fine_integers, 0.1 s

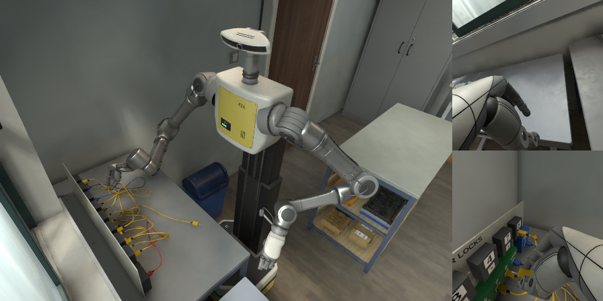R 578 -354 183, 50 3 -87, 6 -100 0, 4, tips 16 36 134, 17 63 135, 7 48 68, -11 47 60. L 298 368 117, 8 -15 -99, -87 -50 1, 18, tips 15 -27 135, 16 -75 135, 7 -47 80, -11 -43 71. Base. Camera 859 690 1146, -56 -56 -61, -73 68 4
57826,-35372,18276,-30179,-858,-8026,373,1616,3601,13412,1723,6342,13543,712,4848,6751,-1079,4674,6015,29837,36836,11733,26365,-15184,2231,1761,1462,-2684,13454,1604,-7451,13506,701,-4679,8022,-1087,-4346,7116,0,0,0

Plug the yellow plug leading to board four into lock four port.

60262,-35975,16185,-30482,556,-8141,0,1916,6351,12262,2214,3590,12242,702,4766,6797,-1078,4622,6004,29851,36846,11720,26365,-15185,2227,1747,1488,-2688,13457,1634,-7382,13490,685,-4718,7997,-1088,-4350,7073,7,-4,4
